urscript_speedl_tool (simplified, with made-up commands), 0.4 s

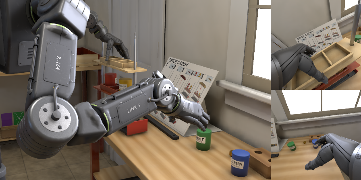R 149 319 928, 1 71 71, 100 0 -1, 72, tips 13 -3 105, 18 81 106, 3 82 105, -11 82 102, -24 83 89. L -76 227 1474, 15 96 -25, -87 1 -49, 81, tips 13 11 103, 18 -89 104, 3 -90 105, -10 -91 102, -23 -86 87. Base. Camera 526, 0 24 97, 100 -1 0

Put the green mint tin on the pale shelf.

right: speedl(in_tool([0.042, 0.069, 0.122, 0.09, -0.03, -0.05]), a=5)
right: rq_move(26)
right: set_thumb([0.000, 0.000, 0.000])
right: set_index([0.000, 0.000, 0.000])
right: set_middle([0.000, 0.000, 0.000])
right: set_ring([0.000, 0.000, 0.000])
right: set_little([0.000, 0.000, 0.000])
left: speedl(in_tool([0.004, 0.026, -0.148, 0.08, 0.05, -0.12]), a=5)
left: rq_move(0)
left: set_thumb([0.000, 0.000, 0.000])
left: set_index([0.000, 0.000, 0.000])
left: set_middle([0.000, 0.000, 0.000])
left: set_ring([0.000, 0.000, 0.000])
left: set_little([0.000, 0.000, 0.000])
set_base([0.000, 0.000, 0.000])
